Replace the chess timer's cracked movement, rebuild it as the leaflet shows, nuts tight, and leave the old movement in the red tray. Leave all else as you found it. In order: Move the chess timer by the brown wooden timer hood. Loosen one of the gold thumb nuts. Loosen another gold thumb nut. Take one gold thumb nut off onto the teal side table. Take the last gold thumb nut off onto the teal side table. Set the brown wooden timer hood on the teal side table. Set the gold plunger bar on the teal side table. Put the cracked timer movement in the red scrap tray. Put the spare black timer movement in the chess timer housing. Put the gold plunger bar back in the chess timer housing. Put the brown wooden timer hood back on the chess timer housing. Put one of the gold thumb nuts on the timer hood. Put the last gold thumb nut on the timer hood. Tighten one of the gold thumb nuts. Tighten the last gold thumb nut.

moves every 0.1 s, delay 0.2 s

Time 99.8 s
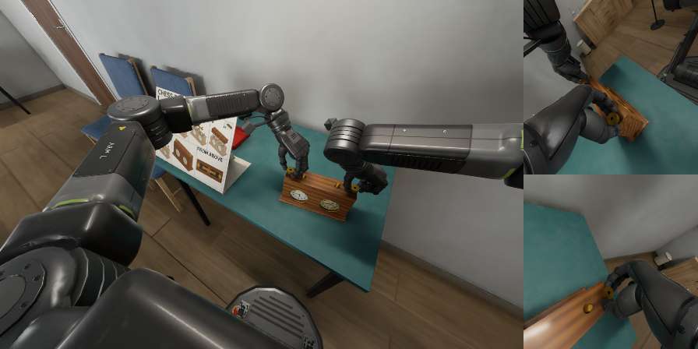C550 R562605325500600500599500514022t515527624i524565625m506564625r490540566l478539560e594533274 L516605343500600500424500565022t515473624i524437625m506435626r490459566l479461560e430553332

R500499499500461500500t501514496i499491498m500493498r500500497 L500498499500460500500i499507498m500509497r500500497l501499497
R501499499501456501500r500500497l501500497 L500498499500455500500t501485495i499508497m500510496r500500497l501500497e477477492
R500499499501459501500r500500497 L500498499500459500500t501483494i498509497m499512495r500500497l500500498
R500499499500463500500t500514496i499492497r500500497l500500498 L500498500501463499500t502481494i498509497m499513495r500500497l500500498
R500499499500465500500r500500497l500500498 L500498500501465499500r500500497l500500498
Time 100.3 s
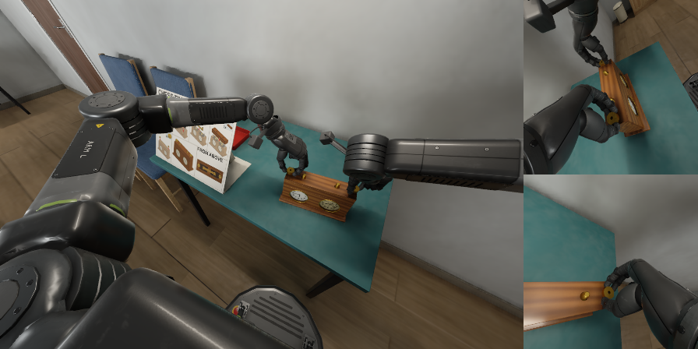C550 R562605325500600500577500563018t516530624i524563626m506563625r490540562l479539556e604532266 L517606344500600500401500515018t515469624i524438625m507435626r490460562l479460556e420547329

R500499499500466500500 L499498500500465500500t501483495m500511496l500499498e499493499
R500499499500465500500r500501498l500501498 L499499500500465500500t500482494m500511495r500499498l500499498
R500499499500464500500 L499499500500463500500t500483494
R500499499500461501500t500516495 L499499500500460500500t500482494r500499498l500499499
R499499499500460501500t500519494i498490497m500492497r499501499l500501499e509498482 L499498500500459500500r499499499l500499499
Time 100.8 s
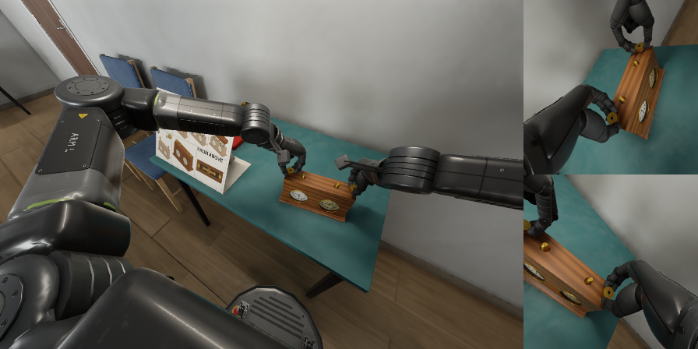C550 R562606325500600500522500597018t516530624i524563625m506563625r490540558l479539553e615533253 L517606344500600500412500452017t516469624i524438625m506436626r490459558l479460552e418541328

R499499499500463500500t500521493i498489497m500491496 L499498500500463500500t500481493m499512495e528498507
R499499500501467500500t501520493r500501499l500501499 L499499500500467500500r499498499
R499499500501468501500r500502499e505514497 L499498500500468501500
R499500500500467500500e507531499 L498500499500467501500
R499499500500465500500e505543503 L499500499500465501500t498487496i499506498m500507497
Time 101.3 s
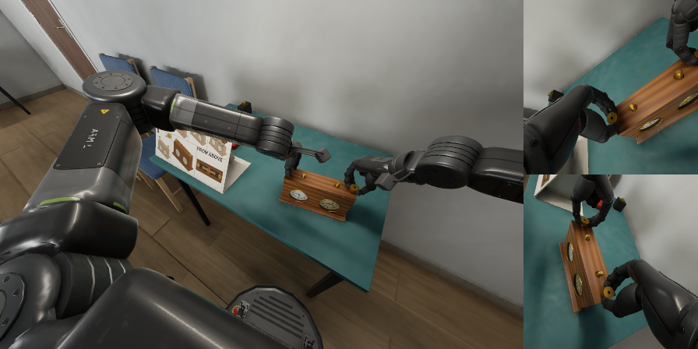C550 R562605325500600499462501593017t515531624i524563625m506563625r490541557l478541551e619533245 L516605344501600500456500410017t516469624i524438625m506437625r490458556l478458551e429541331

R499499499500463500500e500547509 L499500500500463500500
R499499499500457500500 L499499500500458500500i499507498e538502501
R499500499500455500500 L498499499500456501500t499484495i499508498m500508497e540493498
R498499500500461500500 L498499499500462501500t499482495m500509497e535483495
R498499499500473500500 L498499499500473500500t499480493i498509497m500510496e525481494
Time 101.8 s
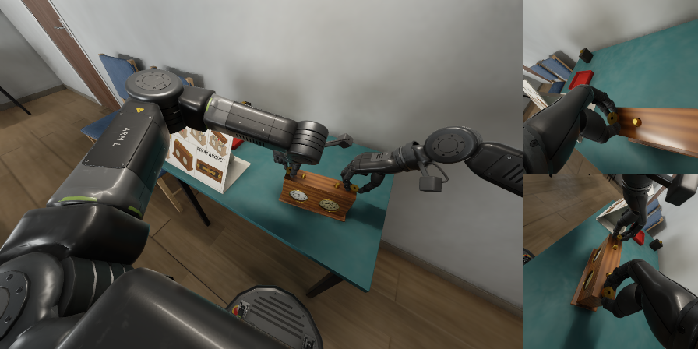C550 R562605325500600499411500546017t515531624i524562626m506563625r490543556l478541551e620551248 L516605344501600500527500404018t516470624i524437625m506437625r489457556l478458551e446542333

R498499498500486500500 L498498499500487500500
Rm499492497 L498498499500496500500
Rt501514496i498493497m499495498l500501500
hold
R499498500
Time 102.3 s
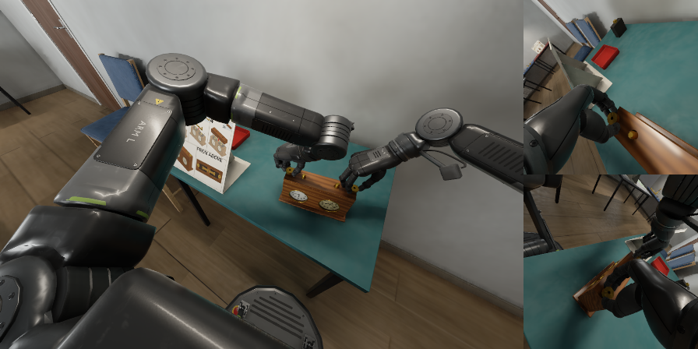C550 R562605325499600499400499505017t515530624i524562626m506563625r490543556l478541551e615554256 L516605343500600500564500423017t515470624i523438625m506437625r489457556l478458551e457535331

R499497500 L498497499e501496499
R499496499 L498496499e502492498
R499496499
hold
hold
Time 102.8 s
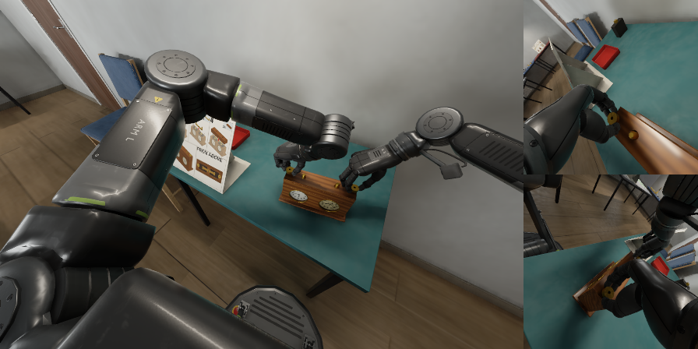C550 R562605325499600499400499505018t515530624i523563625m505563625r490543556l478542551e615554256 L516604343500600500564500423017t515470624i523438625m506437625r489457556l478458551e458534330

hold
hold
hold
R497499500
hold
Ri499492498
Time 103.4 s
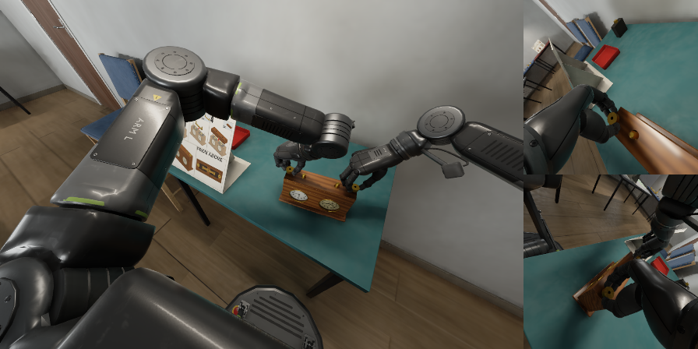C550 R562604325499600499400499505018t515530624i523563625m505563625r490543556l478542551e615554256 L516604343500600500564500423017t515470624i523438625m506437625r489457556l478458551e458533330

Rt501517495i499491498m501493498
Rt500515496i499492498m501494498
Rt501518494i499490497m500493497
R498494499t500515496i499492498m500495498 L498494499
R498489499t501516495m500494498 L498487499e499489498
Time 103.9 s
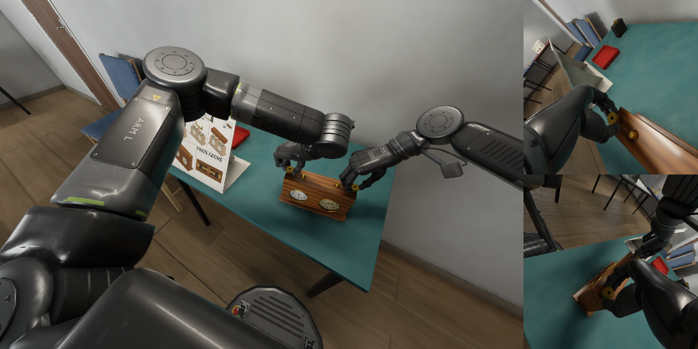C550 R562604325499600499400499505018t515530624i524563625m506563625r490543556l478542551e614554256 L516604343500600500563500423017t515470624i523438625m506437625r489457556l478458551e458533330

R499483499501501500500t501519494i498491497m500493497e500495500 L498482500500503500500e499479494
R501481499501504499500t501514495i498492497m500494497 L497482500500506500500e495480495
R503488498500509500500t501514496 L496489500500511500500e489489498
R504493498500513500500 L495495502500515500500e483493500
R505501496500516500500m499494498 L493501502500518500500
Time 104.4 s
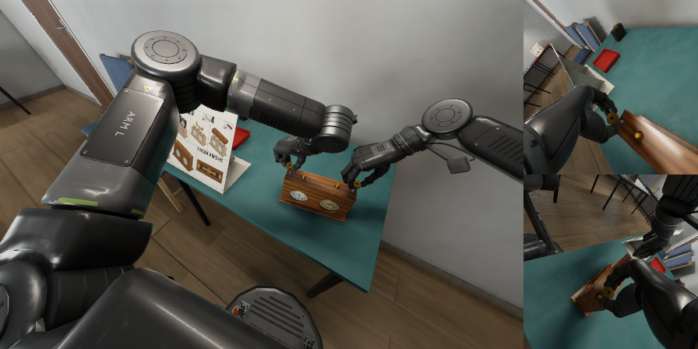C550 R562599325500600500400500507018t514531624i524563625m507564625r490543556l478542551e615552256 L516599344500600500560500420018t514469624i523438625m506437625r489457556l478458551e457527329

R506502496500517500500 L493501502500519500500
R505501496500516500500 L493501502500518500500
R505501497500516500500 L493501502500518499500t501482494e477506502
R505501497500517500500 L493502502500518499500t500487497i499505499m500508497
R506502497500517500500 L493502502500519500500
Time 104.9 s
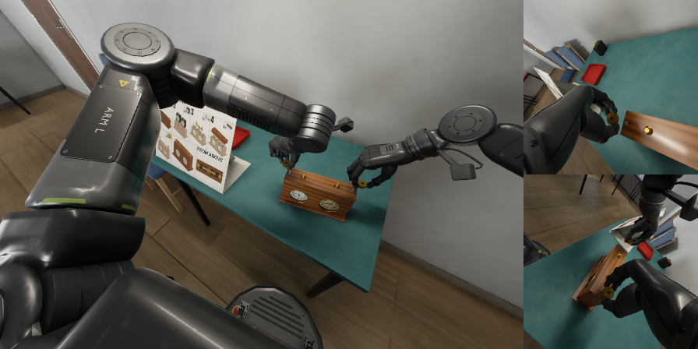C550 R565599324500600500406500534018t514530624i524563625m506564625r490543556l478542551e620551248 L513599345499600500533500405018t514469624i523438625m506436625r489457556l478458551e447525329

R506501497500516500500 L493501502500518500500t500487496
R505501496500516500500 L493501501500518500500t501486496
R505502496501517500500e505492487 L493502502500518500500
R505502497501517499500e504491489 L493502502500519499500
R506501497500516499500 L493501502500519499500
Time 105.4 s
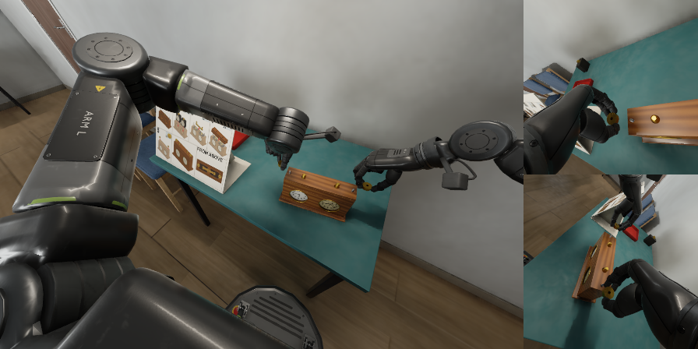C550 R568600322499600499421500561018t514530624i524563625m506564625r490543556l478542551e624549241 L510600346499600500500500400018t514470624i523438625m506436626r489457556l478458551e434528329

R506502496500516500500 L492502502500518500500
R506502497500517500500 L493502502500518500500
R505503497500517500500 L494503501500518499500e479503494
R505507497500516500500 L494505501500518499500
R505512496500516500500 L494508502500518500500
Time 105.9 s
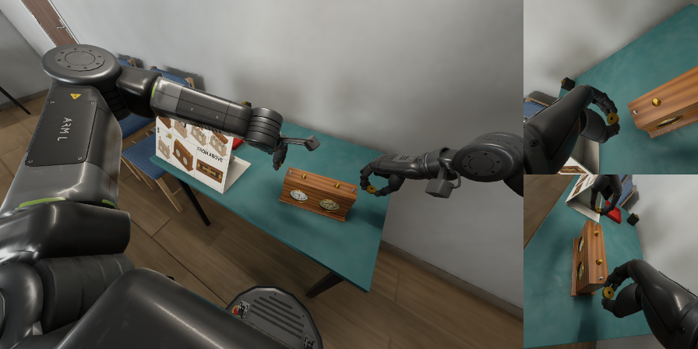C550 R572602321500600500443500582018t514530624i524563625m506564625r490543556l478542551e626546235 L507602348499600500466499406018t514470624i523438625m506436626r489457556l478458551e422531328

R506519496500517500500 L493516502500518500500
R507527496500517499500t502515496 L493524502500518500500
R507532497500517499500e500511501 L492529502500518500500m500509496
R506532497500516500500e500513501 L493531502500518499500t502483495i499507498m500510496
R503532497500512500500t502515495e499515503 L494532502500515499500t502481493i499508497m500511495
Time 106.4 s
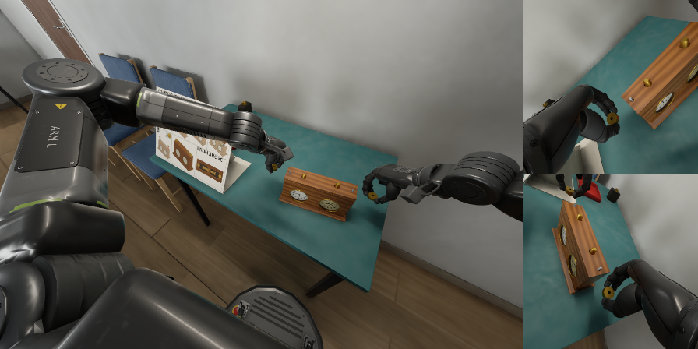C550 R575610320500600500470500595018t514530624i524563625m506564625r490543556l478542551e627548233 L504609349499600500437499422018t514470624i523438625m506436626r489457556l478458551e413535325

R502534497500507500500e498518504 L496534500500511500500t502480493
R501533499e498517504 L498534500500506500500i499508497
R500533499t501514496e497517505 L499536499t501481494i499507498
R500526499 L499531499t501487496i499504499m499509496
R499517499 L500521499
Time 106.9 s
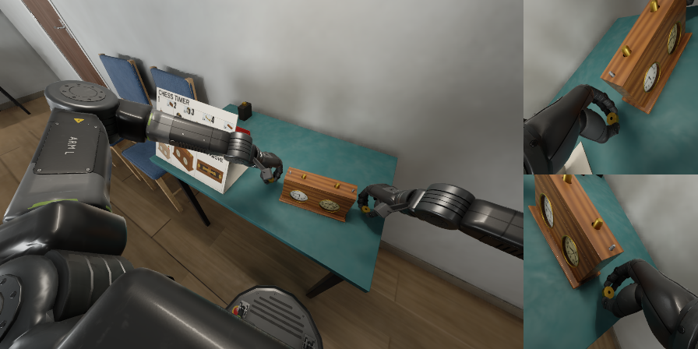C550 R577628319500600500488500599018t515531624i524563625m506564625r490543556l478542551e626557234 L501627350499600500421499439017t515470624i524439625m507436625r489457556l478458551e412544326

R500509499 L500510499
L500503499
hold
hold
hold
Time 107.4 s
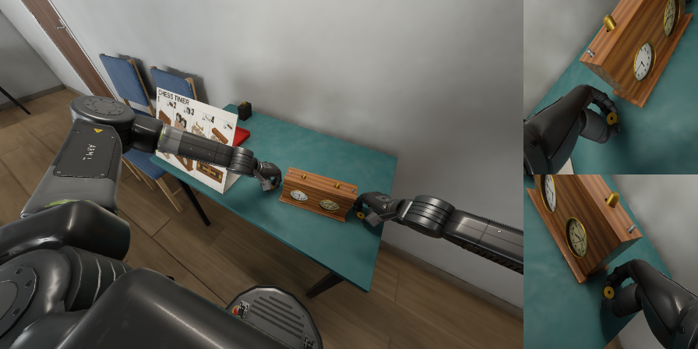C550 R577637319500600500487500599018t515531624i524563625m506564625r490543556l478542551e625561236 L501637350499600500420499439018t515470624i524438625m506437625r489457556l478458551e413551327

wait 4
Rt500509497i499494498m500497499 L500498499t500491498i499503499m500505498
R500498499t500502500i500499500m500499500 Lt500498500i500501500m500501500
Rt500499500i500501500m500501500 L500497499t500501500i500499500m500499500
R500497499t500499500i500502500m500501500 L500496499t500501500i500498500m500499500
R500492499t500499500i500502500m500502500 L499492499t500501500i500498500m500498500
R500486499t500498500i500502500m500503500 L499486499t500502500i500497500m500498500
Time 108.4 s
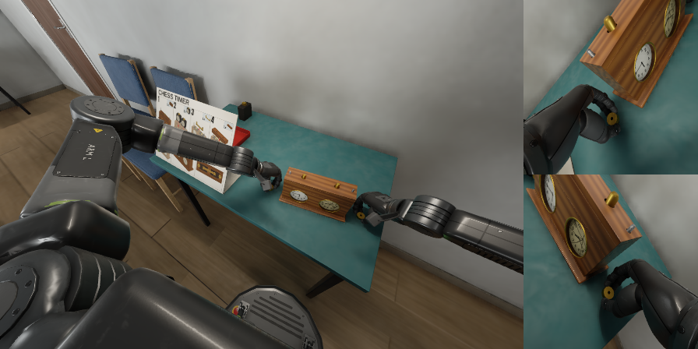C550 R577637319500600500487500599021t515529624i524565626m506565625r490543556l478542551e625561235 L501637350499600500421499439021t515472624i524437625m506435626r489457556l478458551e413550327

R500477500t500494500i500506500m500507500r500499502l500499501 L500477499t500506500i500493500m500493500r500501502l500501501e496483498
R499469500500501500500t500494500i500506500r500497503l501498505 L500469500r501503503l500501503e496479497
R497461501500503503500r500498506l500499503 L502461499498497497500i500495500r500501505l500501503e494479495
R495456501501505507500t500498500r500499504l501498505e503481493 L504456498496494494500r500501503l501501505e490480493
R494451502501507510500m501500500l500500503e501488495 L506451496494493492500t500501500r500500502e489481492
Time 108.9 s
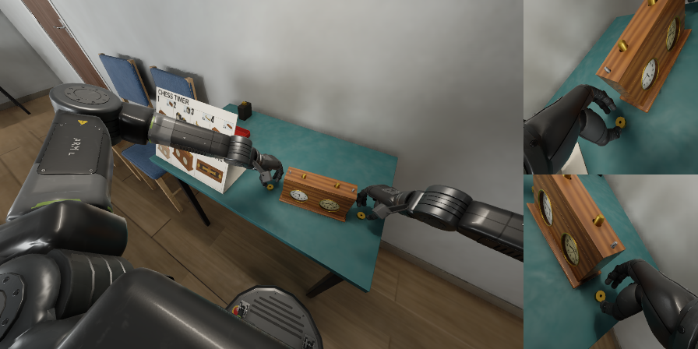C550 R577626319500600500488500599034t515523624i524571626m506572625r490541559l478541554e626557234 L501626350500600500421500439034t515478624i524429625m506428626r490459558l478459553e412544326

R493450503502508511500r500500502e502483493 L507450496493492492500r500501505l500500503e490481493
R491458502502509512500r500500502l500500502 L509458496492491491500l500500502
R490466503502509513500r500500502 L510467496492490489500r500501503
R491480503501510514500r500500502 L508480496491490489500r500500502
R492487504502510514500r500500502l501500501 L508488496491490489500l501500501
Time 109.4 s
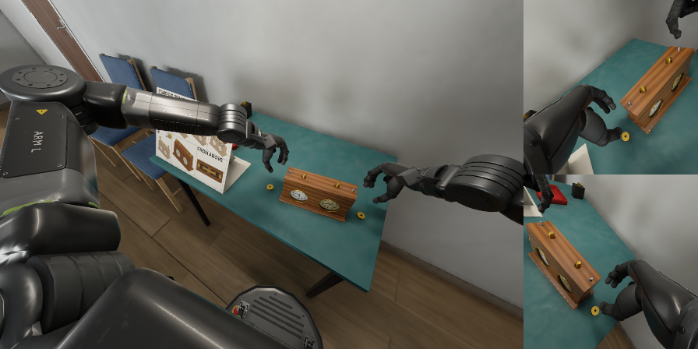C550 R573603321481598505503496600035t515522624i524572626m507572625r490540563l478540558e628549231 L506603348516598489431503428036t515479624i524428625m506427626r490460565l478460558e407535322

R492495503502510514500r500500502 L508495496492489489500
R491498502502510514500l501499501 L508498496492489489500l500501501
R490499502502510514500 L508499495492489489500
R490500502502510513500 L509500495492490489500
R491500502502510512500 L508500495492491490500
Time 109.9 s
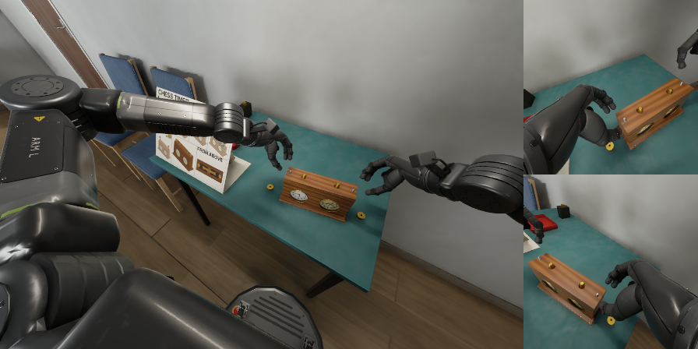C550 R567598323458590513522496597035t515522624i524572626m507572625r490540566l479539560e628551228 L511598346538590480447503415036t515479624i524428625m506427626r490460566l478461559e404538321

R492500502501509512500 L507500495493491491500l501500500
R494500501501506509500 L505499496495493493500
R496500500501504506500 L503500497497496495500
R498499500 L502499498498498497500
Le500498500
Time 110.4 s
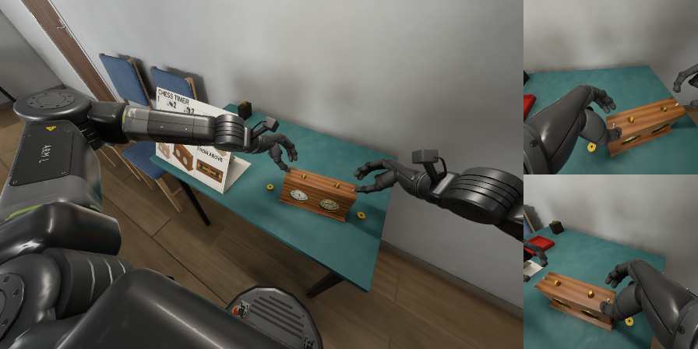C550 R563598325444580522537500593035t515522624i524572626m507572625r490540566l479539560e628556228 L516598344555580477461500408036t515479624i524428625m506427626r490460566l479461560e403544321

L500499499
hold
hold
hold
L499499499
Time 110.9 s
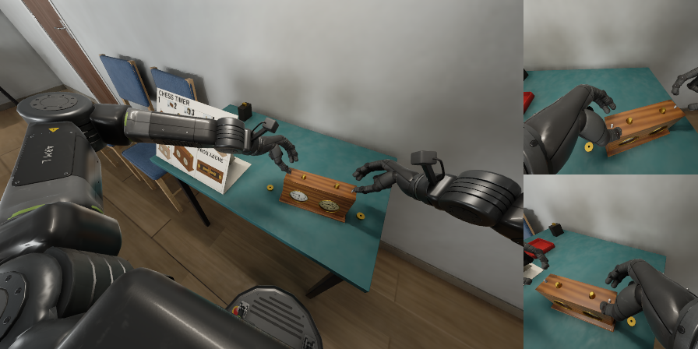C550 R563599325443579523538500593035t515522624i524572626m507572625r490540566l479539560e628557228 L516599344557579476462499408036t515479624i524428625m506427626r490460566l479461560e403545322

hold
L499499499
L499499499
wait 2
Lt500501500i500498501m500501499
Lt500508501i499490502m499510495
Lt500520501i496478501m499525477
Lt500528499i493473498m500525462
Lt500525498i494478497m501515462
Li495489497m501505477
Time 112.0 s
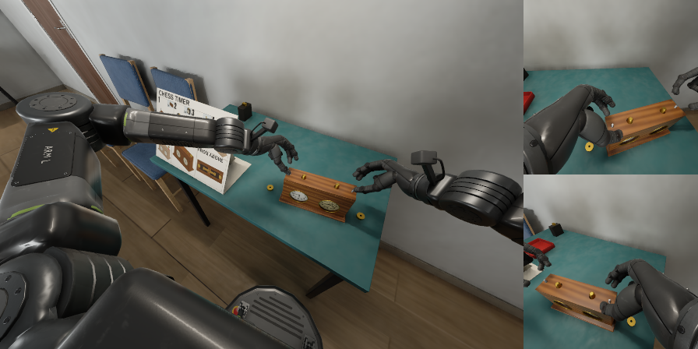C550 R563599325443579523538500593035t515522624i524572626m507572625r490540566l479539560e628557228 L516599344557579476462499408044t515487626i522416627m505441617r490460566l479461560e403545321

Li498496499
Lm500501494
Lm500500496
hold
Rt500499500i499502500
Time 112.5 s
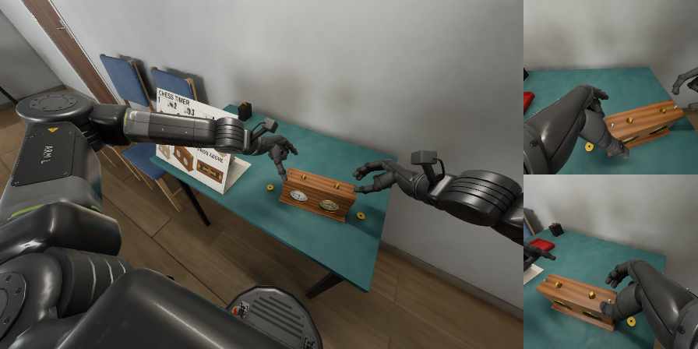C550 R563599325443579523538500593035t515522624i524572626m507572625r490540566l479539560e628557228 L516599344557579476462499408072t515512623i515394624m506457577r490460566l479461560e403545321

Rt500492502i498510502m499491494
Rt500480501i496522501m498475477
Rt500472499i495528498m499475462
Rt500475497i496522497m498486462
Rm500494477
Ri496504499m501497491
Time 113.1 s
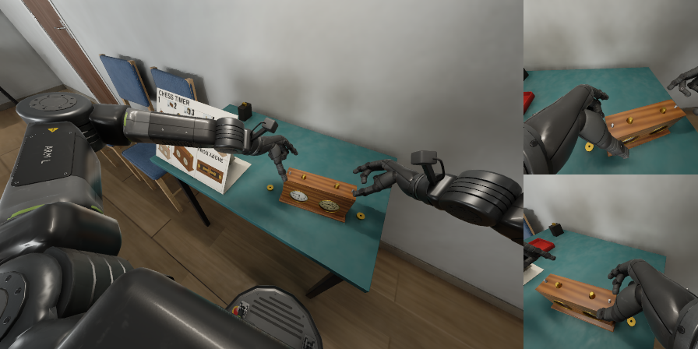C550 R563599325443579523538500593053t515503626i522593627m505548601r490540566l479539560e628557228 L516599344557579476462499408072t515512623i515394624m506457575r490460566l479461560e403545321

Rm501499494
hold
R499502499t500509501i499496501 L500501499t500491501i499505501
R499506498500501500500i499491501 L500506499i499511501
R500510498t500508501i500490501 L500510499t500492501i500508501
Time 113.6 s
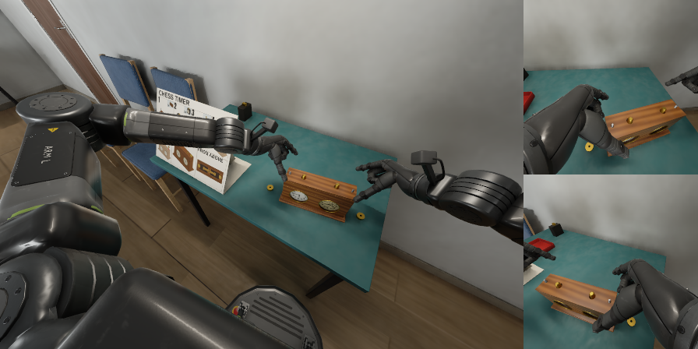C550 R563599325443579523538500593071t515488623i516604624m506543575r490540566l479539560e628557228 L516599344557579476462499408072t515512623i515394624m506457575r490460566l479461560e403545321

R500513499t500506500i500500499 L500513499t500494500i500506500
R500515499i500503498 L500515499t500495501i500504501m500500499r500500499
R500517499i500499499e500506501 L500517499t500489501i500511501m500500497r500500498l500500498
R500517498t500504501i500496501e500506500 L500517499t500497500i500503500m500500499r500500499l500499500
R500516499t500511501i500488501m500500498r500500498l500501498e500506500 L500515499t501491500i501509500m500500499r500500499l500500499
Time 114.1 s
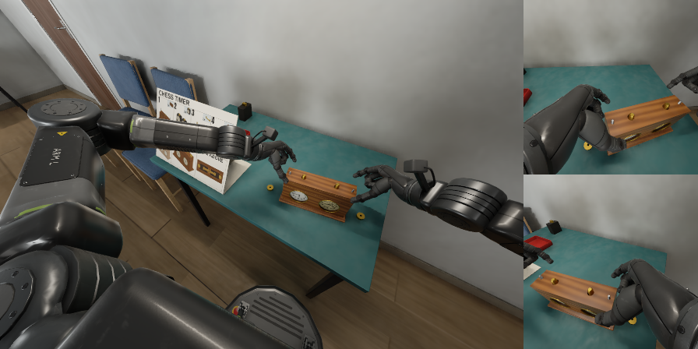C550 R563605325443579523538500592054t515501624i515596625m506544574r490540566l479539560e628560228 L516605344557579476462499408053t515500624i515407625m506457575r490460566l479461560e403549322

R499510499t500499500i500499500m501500500r499500500l500501500 L500509499t500505499i500495499m500500501r500500501l500500501
Rm500500501r500500501 L499505499m500500501
R499500499m500500501r500500501l500500501
Lt500502500i500498500
hold
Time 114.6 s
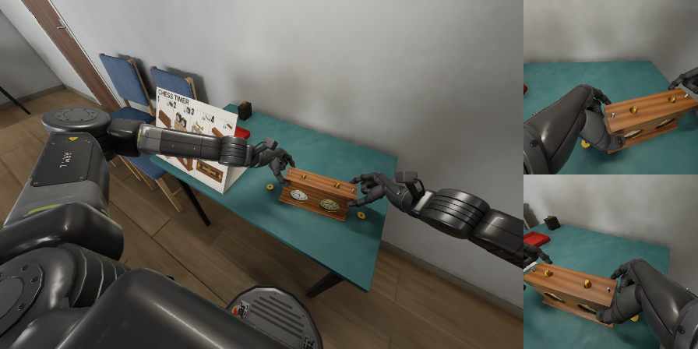C550 R563611325443579523538500592046t515505625i515589626m507544574r490540565l479540559e627562228 L516611344557579476462499408046t515495625i515412626m506457573r490460565l479461559e404553322

Rt500505500i500496500 Lt500493500i500507500
R500499499t500511500i500490500 Lt500488500i500513500
Rt500511500i500489500 Lt500488500i500512500
Rt500511500i500490500 Lt500489500i500511500
Rt500499500i500498500 Lt500501500i500502500
Rt500502500i500497500m500500499r500500499l500500499 Lt501497500i501506500m500500499r500500498l500500499
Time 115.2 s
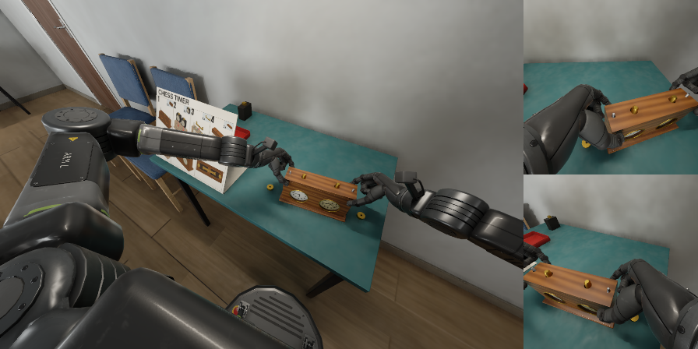C550 R562611325443579523538500592038t515510625i515583626m506544574r490540566l479540560e627562228 L516611344557579476462499408036t515489624i515418625m506457574r490460566l478461559e404553322

Rt501507499i501492499m500500497r500500497l500500497 Lt500492499i501510499m500500497r500500497l501500497
Rt501511499i501489499l501500497 Lt500490499i501511499r500500497
Rm500500497r500500497 Lt500488499i501513499m500500497r500500497l501499497
Rt500512499i501487499m500500497r500500497l501501498 Lm500500497r500500497
Rm500500497l500500498 Lt501489499m500500497r500500497l500500498
Rm500500497r500500497l500500498 Li501513498m500500497r500500497l500500498
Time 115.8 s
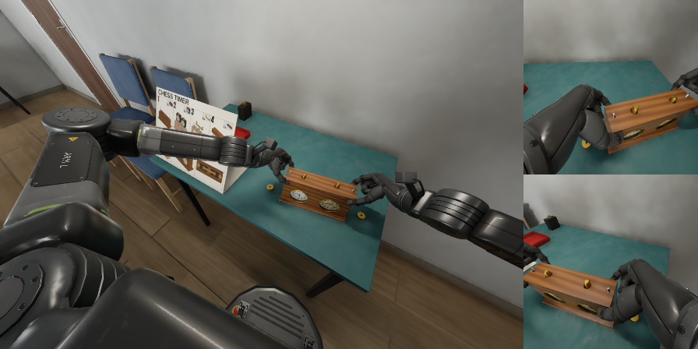C550 R562611325443579523538500592034t515513624i515580626m506544571r490540563l479540557e627562228 L516611344557579476462499408034t515487624i515420625m506457571r490460563l479460556e404553322

Rm500500497l500500498 Lm500500497l500500498
R500495499m500500497r500501497l500501498 L500495499m500500497r500499497l500499498
R500488499 L500488499e500490500
R500480499t501512499m500500497r500501498l500501498 L499481499m500499498l500499498
R499476498 L499476499
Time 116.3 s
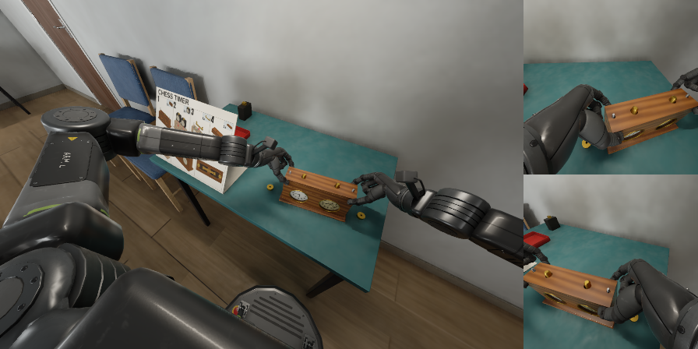C550 R563610325443579523538500592034t515513624i515580626m506544566r490540558l478541553e627562228 L516610344557579476462499408034t515487624i515420625m506457565r490460558l478459553e404553322

R499473499 L499474499m500499498r500499499l500499499
R500472499m500501499r500501499l500501499 L500471499
R498472494 L498471494
R493474483 L493473483i501512499r499498499e489487492
R487482471r499501499 L487482470e483493488
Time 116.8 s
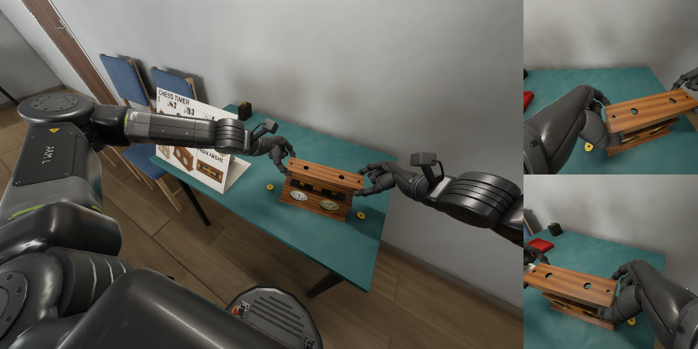C550 R563598325443579524539500592034t515513625i515580626m506544563r490542557l478542551e628556228 L516598344557579476462500407035t515487624i515420625m506455563r490459556l478458551e403546321

R483497460 L482498459e480504486
R483517460 L483517460e483515489
R488537470 L488536470e491523495
R493548482 L493548481e498528499
R495551489 L495552488e502527501
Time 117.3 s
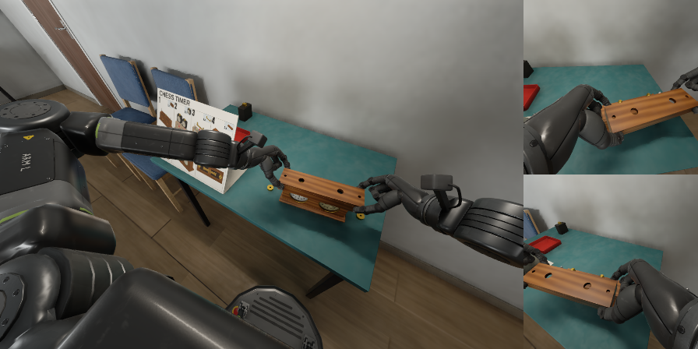C549 R557596311444579524539500592035t515513625i515580626m506545563r490542556l478542551e630556220 L510596330557579477462500407035t515487624i515420625m506455563r490457556l478458551e395546317

R496552490 L496553490
R496552490 L496551491
R497545492e495522498 L497544493
R498535496e496516501 L498535496
R500523499 L500523499
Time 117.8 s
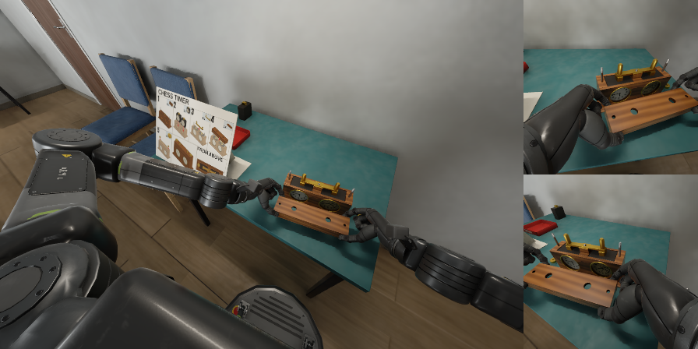C550 R553625302443579523538500592035t515513625i515580626m506545563r490542556l478542551e628569216 L507624321557579476462499408035t515487624i515420625m506455563r490457556l478458551e395560316

R500514500 L500513500
R500505500 L500506500
hold
hold
Rt501509499i501491499 Lt500491499i501509499
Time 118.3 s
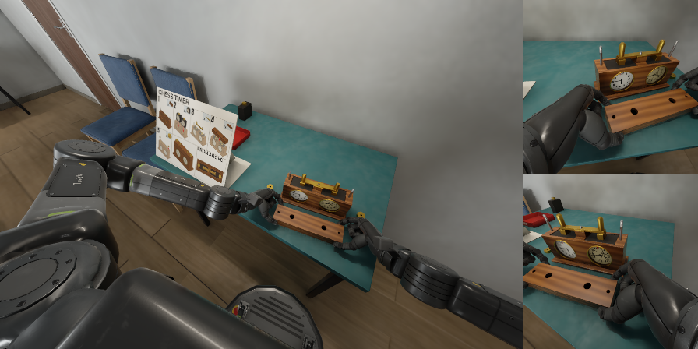C550 R553634302443579523538500592035t515513625i515580626m506545563r490542556l478542551e627575216 L506634321557579476462500408035t515487624i515420625m506455563r490457556l478458551e397568316

Rt500503500i500497500 L500498500t500497500i500503500
R500498500t500499500i500501500 Lt500501500i500499500
R500496500t500499500i500501500 L500497500t500501500i500499500
R500492500t500498500i500502500 L500492499t500502500i500498500
R500486500t500498500i500502500 L500486499t500502500i500498500
R500477499t500495500i500506500m500500502r500499501l500499501 L500477500t500505500i500494500m500500502r500501501l500501501
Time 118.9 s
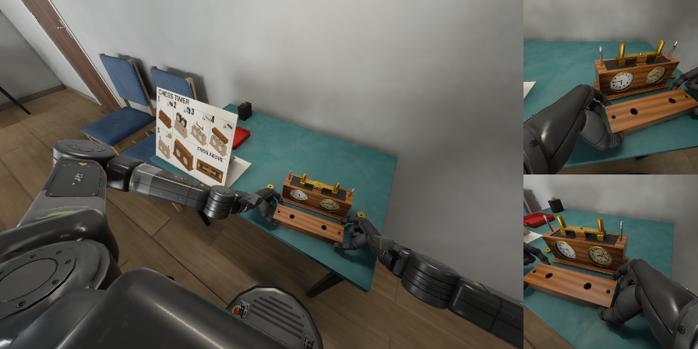C550 R553633302443579523538500592038t515511625i515582626m506545563r490542556l478542551e627575216 L506633321557579476462500408038t515489624i515418625m506455563r490457556l478458551e397567316

R500469500t500494500i500507500m500499506r501497503l501498504 L500468501t500506500i500493500m500501506r500501502l500500503e496479501
R500460504r500499506l500499503 L503459503i500495500r500502506l500501503
R500454508m500500506r500499504l501498505e504475507 L506454505501500501500t500502500m500500506r500501504l501502506
R499450512500500499500m500500506r500500503l500500503e504474511 L509451508m500500506r501503504l501501503
R499452515r500500502l500500503e501475515 L512452510r500502503l500500503
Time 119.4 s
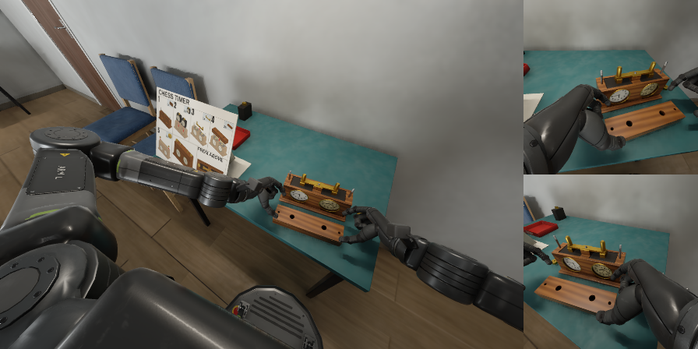C550 R553618303443579524539500592047t515504625i515589626m506544568r490540560l478541554e628568216 L507618322557579477462500407047t515496624i515411625m506456568r490459560l478459554e395559316

R498461526499500498500r500500502l500500502 L520461517501501502500m500500503r500501503l500500502
R498471538498500496500m500500501r500500502 L528471525501501504500
R498484544498500496500r500500502 L533484530501500504500r500499502
R499493543499500496500r500500502l501500501 L533493530502500504500e538485519
R499499532r500500502 L524499522l501501501
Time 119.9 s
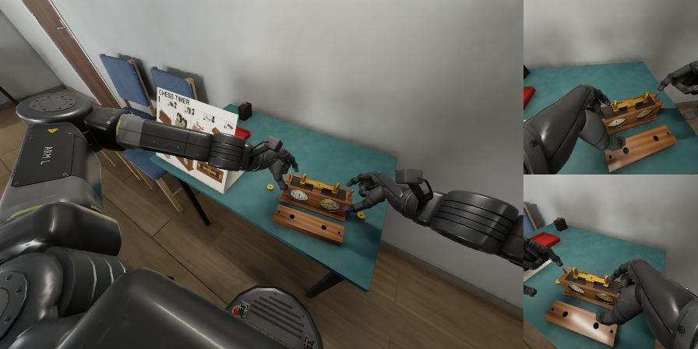C550 R552598317447582522539500592048t515504625i515589626m506544574r490540564l478540558e628557228 L517598331553582478461500408047t515496624i515411625m506456574r490461564l478460558e403546322

R499499520500500498500e493496518 L516498513501500502500r500500501
R499498509l500499501 L507498505
hold
R500500499500501500500
R500499499
